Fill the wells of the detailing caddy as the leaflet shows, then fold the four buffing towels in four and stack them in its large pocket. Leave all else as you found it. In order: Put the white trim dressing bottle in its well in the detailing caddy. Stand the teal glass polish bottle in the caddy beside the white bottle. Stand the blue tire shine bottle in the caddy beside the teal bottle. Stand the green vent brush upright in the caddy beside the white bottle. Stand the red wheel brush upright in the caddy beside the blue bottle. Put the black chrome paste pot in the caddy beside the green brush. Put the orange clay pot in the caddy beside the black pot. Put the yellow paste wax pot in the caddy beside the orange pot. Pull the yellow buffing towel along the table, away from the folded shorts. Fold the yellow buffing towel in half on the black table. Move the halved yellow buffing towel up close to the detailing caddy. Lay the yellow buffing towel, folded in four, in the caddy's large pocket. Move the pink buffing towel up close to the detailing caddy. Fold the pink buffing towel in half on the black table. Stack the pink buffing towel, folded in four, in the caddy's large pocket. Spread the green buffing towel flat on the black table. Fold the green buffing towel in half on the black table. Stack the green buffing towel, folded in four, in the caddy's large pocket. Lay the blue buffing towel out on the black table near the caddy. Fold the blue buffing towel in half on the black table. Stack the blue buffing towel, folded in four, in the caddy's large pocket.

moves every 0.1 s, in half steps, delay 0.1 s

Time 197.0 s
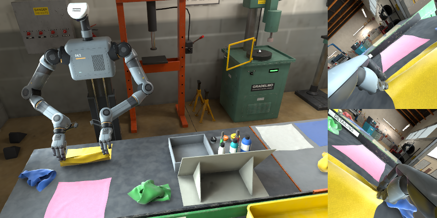C530 R352719509504596472513472405000t516535624i524550625m506550625r486543556e279662599 L408719518504596472487528595000t517464625i524450625m506451624r486457556e463669621

R494508546477500497500 L494506546477500497500e505508548
R494518546478500498500 L495516545478500495500e502508545
R493524543480500497500 L495522542480500497500e500508538
R493526538481500498500 L494526539481500498500e499506530
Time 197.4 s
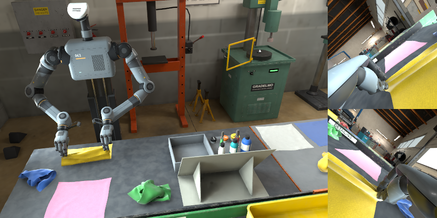C530 R351721518506590456512456411000t516535624i524550625m506550625r486543556e277664612 L407721528506590456488544589000t517464625i524450625m506451625r486457556e465671631

R493528535484500498500 L495528535483500499500
R496530530487500497500 L498528529486500499500
R496530525490498500500 L497528526490500497500
R496528517493498499500 L498526519493500499500
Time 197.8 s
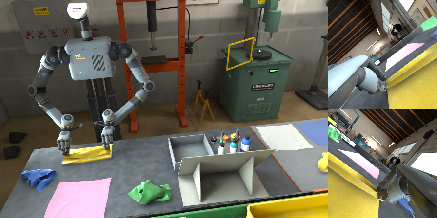C530 R350726525507584446511445417000t515535624i524550625m506550625r486543556e277665620 L406726535507584446489554583000t517464625i524450625m506451625r486457556e465672637

R497526513496500499500 L498524512496500499500
R498520509 L499520507
R499512504 L499512504
R499506502500500500500 L500506503499500502500
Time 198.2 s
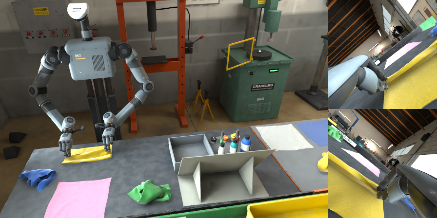C530 R350731528508582444511443419000t515535624i524550625m506550625r486543556e278666620 L406731537508582444489557582000t517464625i524450625m506451625r486457556e463673638

hold
hold
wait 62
R499502502 L501500506
R499502504 L500502510
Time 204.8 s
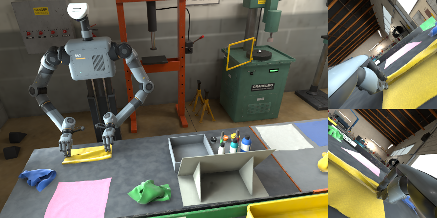C530 R350731528508582443511443419000t515535624i524550625m506550625r486543556e278666620 L406731537507582443489557581000t517464625i524450625m506451625r486457556e463673638

R499502504 L498502512
R499502504 L498502512
hold
L500500503
